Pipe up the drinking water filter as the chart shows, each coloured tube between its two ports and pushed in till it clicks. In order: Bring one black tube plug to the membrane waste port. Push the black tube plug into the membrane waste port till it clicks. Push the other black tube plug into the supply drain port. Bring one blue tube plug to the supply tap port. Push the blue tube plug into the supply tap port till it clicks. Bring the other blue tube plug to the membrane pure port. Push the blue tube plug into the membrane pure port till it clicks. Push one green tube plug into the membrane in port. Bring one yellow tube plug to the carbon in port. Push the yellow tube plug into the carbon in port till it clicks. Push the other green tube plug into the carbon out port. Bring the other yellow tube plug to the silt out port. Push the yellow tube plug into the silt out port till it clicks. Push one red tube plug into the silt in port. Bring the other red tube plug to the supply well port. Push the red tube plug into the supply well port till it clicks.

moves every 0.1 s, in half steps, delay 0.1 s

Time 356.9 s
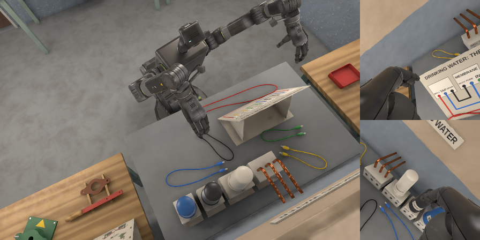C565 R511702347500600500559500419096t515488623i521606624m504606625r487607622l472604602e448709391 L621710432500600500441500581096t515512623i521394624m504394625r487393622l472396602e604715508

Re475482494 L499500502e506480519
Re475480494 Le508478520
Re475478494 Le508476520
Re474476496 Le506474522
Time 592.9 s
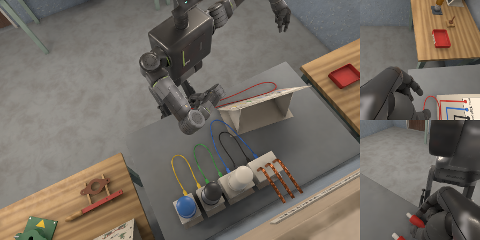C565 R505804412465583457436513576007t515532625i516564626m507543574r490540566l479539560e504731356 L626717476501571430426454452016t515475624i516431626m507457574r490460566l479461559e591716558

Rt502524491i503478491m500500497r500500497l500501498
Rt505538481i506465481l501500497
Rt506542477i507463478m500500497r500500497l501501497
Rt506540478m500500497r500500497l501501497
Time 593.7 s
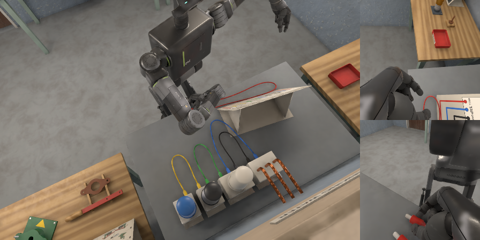C565 R506804411465583456436513576002t515535624i516560624m507544568r490540560l479540555e504731356 L626717476501571430426454452016t515475624i516431626m507457574r490460566l479461559e590716558

R501496496m500500497r500501497l500501498
R501478496
R497454489501500496500m500500497l500501498
R489434479504500490500t506533484i506469484r499501498
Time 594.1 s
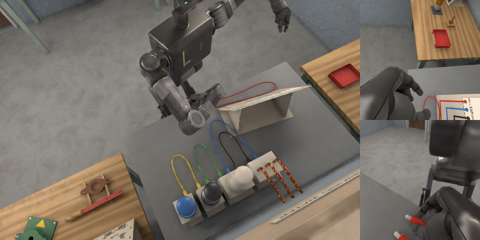C565 R506802411466583456436514576001t513535623i516560624m507544565r490541557l479541552e504730355 L627717476501571430426454452016t515475624i516431626m507457574r490460566l479461559e590717558

R478432461509498484500t507526489i505476489m500500497l500501498
R464442441514498475500t507518494i503483494m500501498
R450454428518498474500t508522492i504479492r500502499
R438464425519498476500t507518493i503484494m500501500
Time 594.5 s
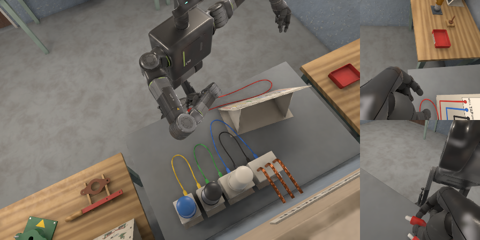C565 R502790403477589462438517576003t513535624i516561625m507544562r490542555l478542550e494720346 L627717476501571430426454452016t515475624i516431626m507457574r490460566l479461559e591716558

R431474427519496485500i502483493
R426480430518496489500t506520492i502481492l500500501
R422484435517496496500t505518493i502482493
R418488439514498499500
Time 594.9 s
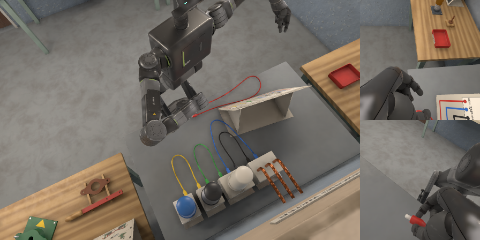C565 R488785390488596473438514577003t515535624i516561625m507545562r490543555l478542550e464712337 L626717476501571430426454452016t515475624i516431626m507457574r490460566l479461559e590717558

R415494442513496504500t505520492i503481492
R414498443512494505500t505525490i504477490
R414500446510492507500t505528487i505473487r500500501e390484530
R414500446506490508500t505532485i504469484
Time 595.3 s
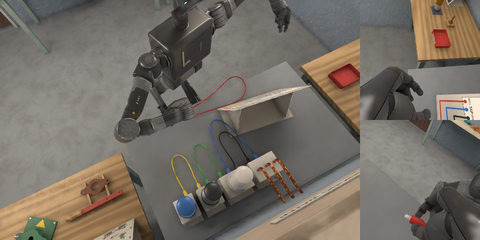C565 R472784379487597481435506576002t515536623i519561625m507545562r490544555l478542551e437709340 L626717476501571430426454452016t515475624i516431626m507457574r490460566l479461559e590717558

R414500446503488508500t507534482i504465480
R414502449500486508500t509537479i506462477
R417502446499482507500i507463478
R419502443495476506500
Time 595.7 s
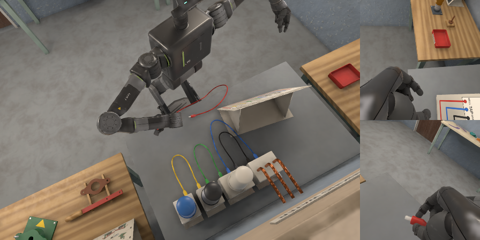C565 R455785370485597483429501571001t513537623i516561625m507545562r490543556l478542551e417707348 L626717476501571430426454452016t515475624i516431626m507457574r490460566l479461559e590716558

R426500436490470505500
R441498431486466504500
R459496426484464499500
R481494423484462499500
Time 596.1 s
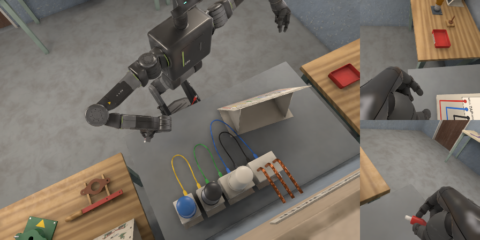C565 R441785358487596475417503555001t513537623i516561625m507545562r490543556l478542551e403708358 L626716476501571430426454452016t515475624i516431626m507457574r490460566l479461559e590716558

R500494419486460498500
R518494417487460496500
R535494413488460495500t510534482i507465480r500500499
R547494413490462496500t510535481i508464479
